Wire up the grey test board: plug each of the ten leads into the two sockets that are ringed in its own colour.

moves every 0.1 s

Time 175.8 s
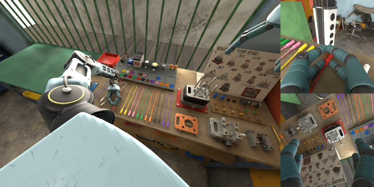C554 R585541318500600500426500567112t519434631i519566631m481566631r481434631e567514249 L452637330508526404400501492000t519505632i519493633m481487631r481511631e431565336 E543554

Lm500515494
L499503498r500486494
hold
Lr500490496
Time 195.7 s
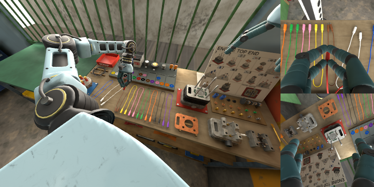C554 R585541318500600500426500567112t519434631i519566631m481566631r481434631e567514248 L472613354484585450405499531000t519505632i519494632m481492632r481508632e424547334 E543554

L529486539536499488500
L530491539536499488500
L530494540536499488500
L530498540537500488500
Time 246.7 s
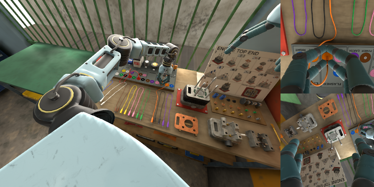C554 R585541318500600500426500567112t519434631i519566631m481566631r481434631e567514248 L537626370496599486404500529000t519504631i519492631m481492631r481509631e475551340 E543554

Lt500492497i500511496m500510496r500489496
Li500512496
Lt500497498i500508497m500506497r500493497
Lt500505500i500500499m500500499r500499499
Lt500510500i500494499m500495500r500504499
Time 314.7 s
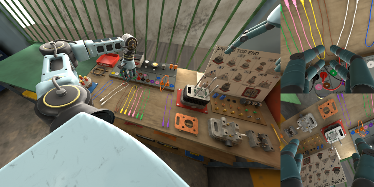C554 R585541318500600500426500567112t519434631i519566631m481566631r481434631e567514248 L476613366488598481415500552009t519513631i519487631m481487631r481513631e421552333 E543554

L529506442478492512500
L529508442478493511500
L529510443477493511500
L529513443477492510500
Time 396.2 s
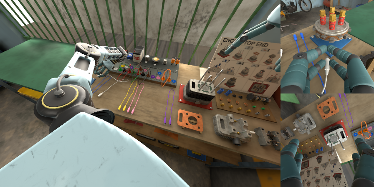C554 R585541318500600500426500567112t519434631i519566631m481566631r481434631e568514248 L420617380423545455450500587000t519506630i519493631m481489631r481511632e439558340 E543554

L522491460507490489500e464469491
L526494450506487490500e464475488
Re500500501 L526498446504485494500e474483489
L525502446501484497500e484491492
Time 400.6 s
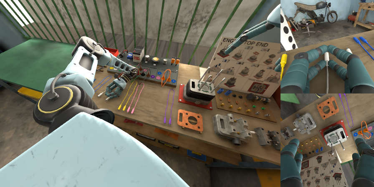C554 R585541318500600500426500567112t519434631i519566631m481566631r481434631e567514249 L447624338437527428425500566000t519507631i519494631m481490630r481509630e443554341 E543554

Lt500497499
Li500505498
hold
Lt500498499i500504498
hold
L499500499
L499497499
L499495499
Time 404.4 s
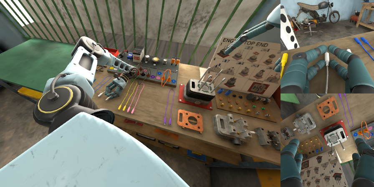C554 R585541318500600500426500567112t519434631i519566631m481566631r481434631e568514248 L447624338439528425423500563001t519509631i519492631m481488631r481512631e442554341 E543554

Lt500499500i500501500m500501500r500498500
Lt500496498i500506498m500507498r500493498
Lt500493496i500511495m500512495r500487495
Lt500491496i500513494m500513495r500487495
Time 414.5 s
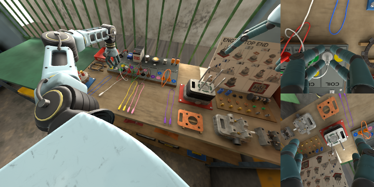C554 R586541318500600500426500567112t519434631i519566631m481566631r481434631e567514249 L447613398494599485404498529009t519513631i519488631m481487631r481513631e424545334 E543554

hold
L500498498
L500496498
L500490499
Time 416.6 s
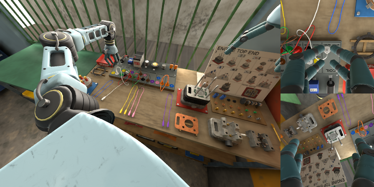C554 R586542318500600500426500567112t519434631i519566631m481566631r481434631e567514249 L447608398494599485404498529010t519514631i519487631m481486631r481513631e424545334 E543554

hold
hold
L499499495499501501500
L496501480492506502500
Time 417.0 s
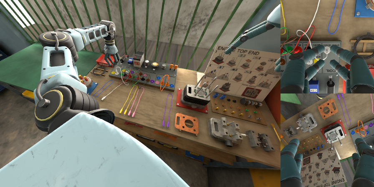C554 R585541318500600500426500567112t519434631i519566631m481566631r481434631e567514248 L447608397493599484405498530010t519514631i519487631m481486631r481513631e424545334 E543554

L493505464484512505500
L490508451479517507500
L490510446477519510500
L490511444477520512500
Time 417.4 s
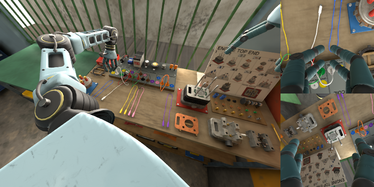C554 R585541318500600500426500567112t519434631i519566631m481566631r481434631e567514248 L443611382480592465412499547010t519514631i519487631m481486631r481513631e421547333 E543554

L491513444477520514500
L491515444478520515500
L492517444479520516500
L492519445481519516500
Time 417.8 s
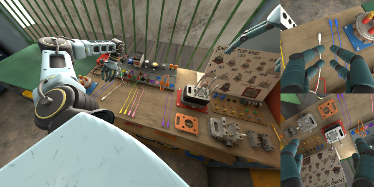C554 R586541318500600500426500567112t519434631i519566631m481566631r481434631e567514249 L440616366459578453424499565010t519514631i519487631m481486631r481513631e420549332 E543554

L493520446482519517500
L494519452485516516500e510503508
L495516461488513513500
L497510475492508508500
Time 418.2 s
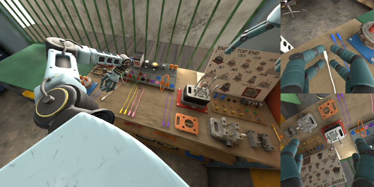C554 R585541318500600500426500567112t519434631i519566631m481566631r481434631e567514249 L437622349435558451439499580010t519514631i519487631m481486631r481513631e422550333 E543554

L498505487496504504500
hold
hold
L500499498
hold
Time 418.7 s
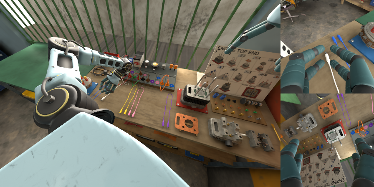C554 R585541318500600500426500567112t519434631i519566631m481566631r481434631e567514249 L437623347433556451441500581010t519514631i519487631m481486631r481513631e423550334 E543554

L498507499498498503500
L492522501494496508500
L490532501489495514500
L492533500487496517500
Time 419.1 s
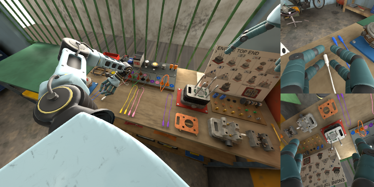C554 R585541318500600500426500567112t519434631i519566631m481566631r481434631e567514249 L435630347430544444438500578010t519514631i519487631m481486631r481513631e430553337 E543554

L496526498488498516500
L499518496490500513500
L500510496494501508500
L500505496497501504500
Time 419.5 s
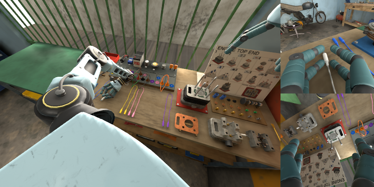C554 R585541318500600500426500567112t519434631i519566631m481566631r481434631e567514248 L434636346425526439437500578010t519514631i519487631m481486631r481513631e444562340 E543554

hold
hold
Lt500496500i500504500m500506500r500495500
hold
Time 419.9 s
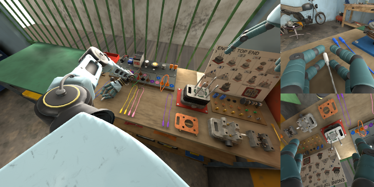C554 R585541318500600500426500567112t519434631i519566631m481566631r481434631e567514249 L434636346425526439437500578009t519513631i519487631m481487631r481513631e445563340 E543554

Lt500495500i500504500m500506499r500495500
L499499499t500495500i500504500m500506499r500497500
Lt500495500i500504500m500501499r500500499
Lt500496500i500504500r500500499
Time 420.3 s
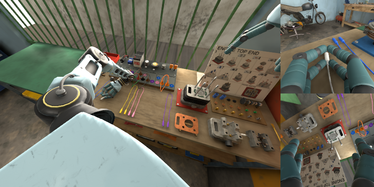C554 R585541318500600500426500567112t519434631i519566631m481566631r481434631e567514249 L434636346425526439437500578000t519506631i519492631m481490632r481511631e445563340 E543554

Lt500499499i500502499m500504498r500496498
L500501499t500498499i500504498m500507498r500492498
Lt500498498m500507498r500493498
hold
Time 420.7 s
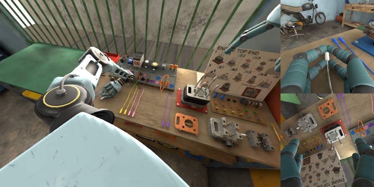C554 R585541318500600500426500567112t519434631i519566631m481566631r481434631e567514249 L434636347425526439437500578000t519506631i519493631m481491631r481510631e445563340 E543554

L500501498t500495497i500508496m500511495r500489495
Lt500492496i500512494m500515493r500485493
Lt500493497
Lt500493497i500511495r500486494
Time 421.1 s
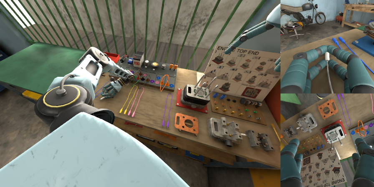C554 R585541318500600500426500567112t519434631i519566631m481566631r481434631e567514249 L434636347425526439437500578000t519505630i519494630m481492631r481509631e445563341 E543554

L500500499i500510496m500514494
L500493499t500495498i500509496m500512495r500488495
L501484501501499499500i500508496m500511495r500489495
L505468510506496493500i500507497r500490496
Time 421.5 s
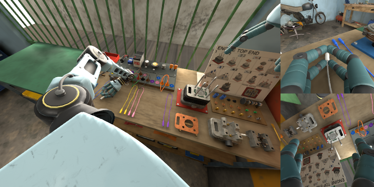C554 R585541318500600500426500567112t519434631i519566631m481566631r481434631e567514249 L434634347425527439437500578000t519505630i519494630m481492631r481509631e444562340 E543554

L512456521512493486500t500496498m500510496
L518453531519490480500i500506497r500491496
L521458538523488476500
L523464541526487475500t500496499m500509496r500491497
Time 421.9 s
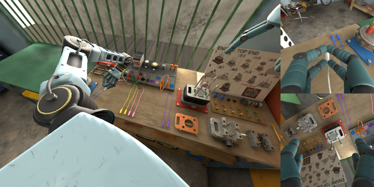C554 R585541318500600500426500567112t519434631i519566631m481566631r481434631e567514249 L440620358442556441428500570000t519506630i519493630m481492631r481509631e433551338 E543554

L524469543528486475500
L524474543529486476500i500506498
L525478542530486477500
L526482542531487479500
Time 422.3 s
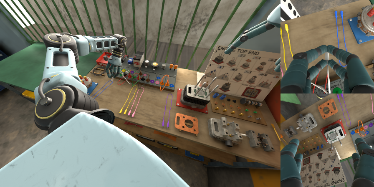C554 R585541318500600500426500567112t519434631i519566631m481566631r481434631e567514249 L449613373470586458418500557000t519505631i519493631m481492631r481509632e424547334 E543554

L527486542532487480500
L528491542533487481500
L528495543534487482500
L529498543535486483500
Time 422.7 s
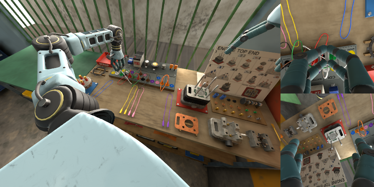C554 R585541318500600500426500567112t519434631i519566631m481566631r481434631e567514249 L459610389494599490410499543000t519505631i519493631m481492631r481509632e419547331 E543554

L529500542535487484500
L527501537531488487500
L522502531526491490500
L515501519517494494500
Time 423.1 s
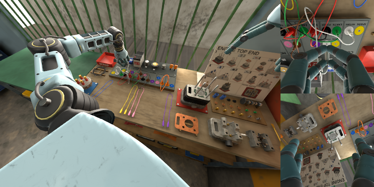C554 R586541318500600500426500567112t519434631i519566631m481566631r481434631e567514249 L467611402507597524405499531000t519505631i519493631m481492631r481509632e416548329 E543554

hold
hold
hold
hold
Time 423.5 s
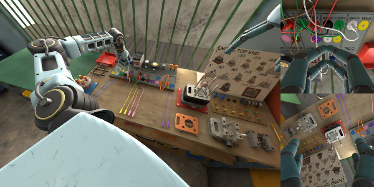C554 R585541318500600500426500567112t519434631i519566631m481566631r481434631e567514249 L469611404508595529404500529000t519505631i519493631m481492631r481509632e415548329 E543554

L500521498501500500500
L499540498501500501500
L499545499501500502500
L500535501501500502500
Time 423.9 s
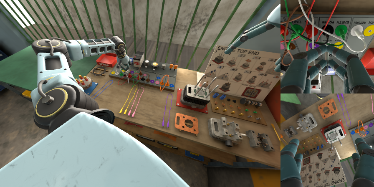C554 R585541318500600500426500567112t519434631i519566631m481566631r481434631e567514249 L468622404507595530404498529000t519505630i519493631m481492631r481509632e417549330 E543554

L501523501501500502500
L501515499501500502500
L501510498498500502500
L501506497494500503500
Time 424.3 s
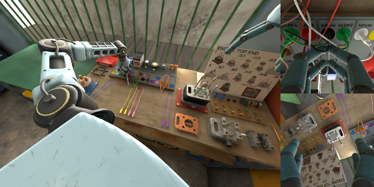C554 R585541318500600500426500567112t519434631i519566631m481566631r481434631e567514249 L469627405505595530404496529000t519505630i519493631m481492631r481509632e419550332 E543554

L498505499488500504500
L496503501483499506500
L497502503480499506500
L500501502480499506500
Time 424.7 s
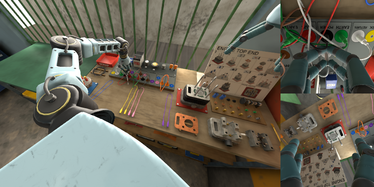C554 R585541318500600500426500567112t519434631i519566631m481566631r481434631e567514249 L468627405499599512404496529000t518505630i519493631m481492631r481510632e427550336 E543554

L502501501485500504500
R499500498
hold
hold
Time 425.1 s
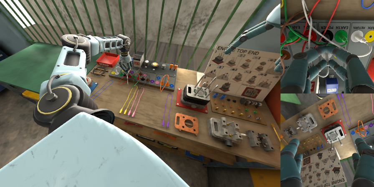C554 R585541318500600500426500567112t519434631i519566631m481566631r481434631e567514249 L468627405497600503404496529000t519505631i519493631m481493630r481510632e434550339 E543554

hold
hold
L500504498494499502500t500495498i500508496m500510496r500488495
L500505499490499504500i500509496
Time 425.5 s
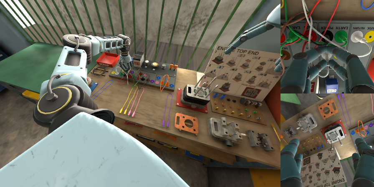C554 R585541318500600500426500567112t519434631i519566631m481566631r481434631e567514249 L469627406496600500404496529000t519505630i519493631m481493630r481510631e435550340 E543554

L500506499487499505500m500511496
L501508499488500504500t500496498i500507497m500509497r500490496
L500510498491500502500
L499510498
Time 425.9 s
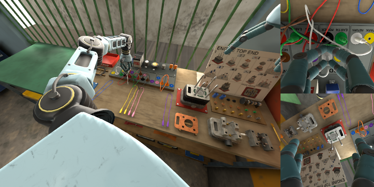C554 R585541318500600500426500567112t519434631i519566631m481566631r481434631e567514249 L468627406493599489404496529000t519505630i519493631m481493630r481510631e446553343 E543554

Lr500489496
hold
hold
L499509499
L499509499498500501500
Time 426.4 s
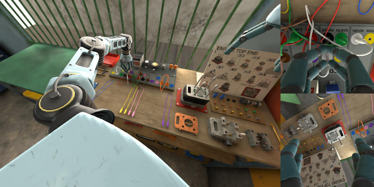C554 R585541318500600500426500567112t519434631i519566631m481566631r481434631e567514250 L469628406493599489404496529000t519505630i519493631m481493630r481511631e447553343 E543554

hold
hold
hold
L499501498
L500494498
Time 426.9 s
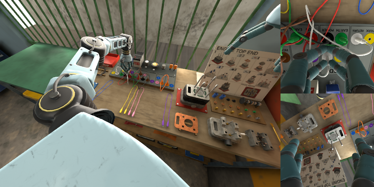C554 R585541318500600500426500567112t519434631i519566631m481566631r481434631e567514250 L469628407492599489404496529000t519505630i519493631m481493630r481511631e448553344 E543554

L500493498
Lt500495498i500508496m500510496r500488495
Li500509496r500487495
Lm500511495
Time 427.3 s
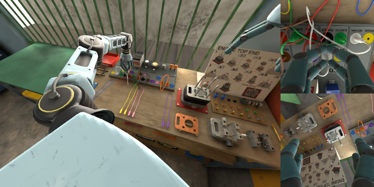C554 R585541318500600500426500567112t519434631i519566631m481566631r481434631e567514248 L469626405492599487404496529000t519505630i519493630m481492631r481510632e447552341 E543554

L501496497r500488495
hold
hold
Lt500496498i500507497m500509496r500490496
Lt500501500i500501499m500503498r500496498
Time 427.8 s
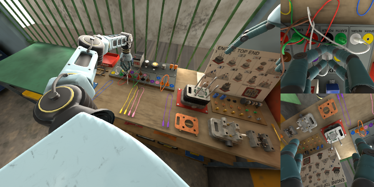C554 R585541318500600500426500567112t519434631i519566631m481566631r481434631e568513248 L469626405492599487404496529000t519505630i519493630m481492631r481510632e447552342 E543554

L500497498t500506500i500495500m500497499r500502499
Lt500507500i500494500m500495500r500503499
L500498498m500495500r500503499
Li500497501
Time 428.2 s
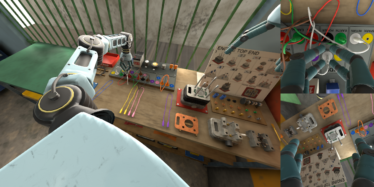C554 R585541318500600500426500567112t519434631i519566631m481566631r481434631e567513248 L469625405492599487404496529008t519512631i519488631m481488631r481513631e447552342 E543554

L500498498r500501500
L500496498
L500491498
L500484497
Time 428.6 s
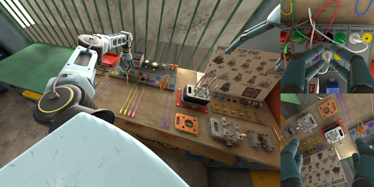C554 R585541318500600500426500567112t519434631i519566631m481566631r481434631e567513248 L469624405492599487404496529010t519513631i519487631m481487631r481513631e447551342 E543554

L499475489497500500500
L499465476493499499500
L499466459488498500500e475484494
L499475446484498501500e474486493
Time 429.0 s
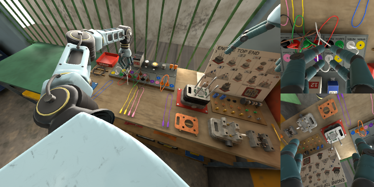C554 R585541318500600500426500567112t519434631i519566631m481566631r481434631e567513248 L469614397492598479404499528010t519513631i519487631m481487631r481513631e440547340 E543554

L499488437481498503500e476494493
L499496434480498505500
L499502433480497506500
L499505433479497505500
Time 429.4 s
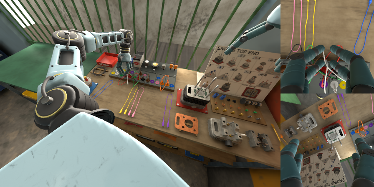C554 R585542318500600500426500567112t519434631i519566631m481566631r481434631e568513248 L469613375488591459403499526010t519513631i519487631m481487631r481513631e431546338 E543554

L499508433479497505500
L499509433479497505500
L499512434479497505500
L499514434480497504500
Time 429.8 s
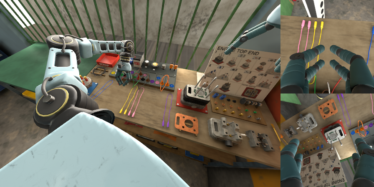C554 R585542318500600500426500567112t519434631i519566631m481566631r481434631e568513248 L468616353485578439403499523010t519513631i519487631m481487631r481513631e425548335 E543554

L499517434480497504500
L499518435480497504500
L499517440481497504500
L500515449484498503500
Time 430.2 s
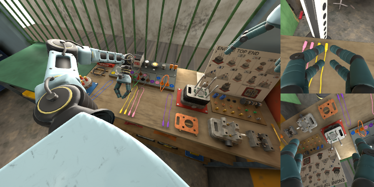C554 R585542318500600500426500567112t519434631i519566631m481566631r481434631e568513248 L468622332484562424402499520010t519513631i519487631m481487631r481513631e423552334 E543554

L500510463488498502500
L500506479
hold
hold
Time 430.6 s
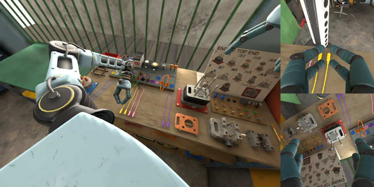C554 R585542318500600500426500567112t519434631i519566631m481566631r481434631e568513248 L468624325484556419402500519010t519513631i519487631m481487631r481513631e422553333 E543554

L500499498
hold
L500502498499500500500
L498515495492499501500
L495528493485498503500e530512514
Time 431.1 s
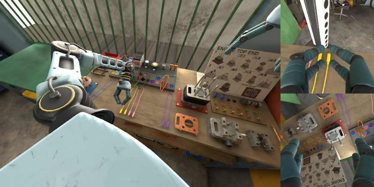C554 R585542318500600500426500567112t519434631i519566631m481566631r481434631e568513248 L468626325484552416402500518010t519513631i519487631m481487631r481513631e424554334 E543554

L494533492480498504500
L496530495479499504500
L497521496483500503500
L499514496487500502500
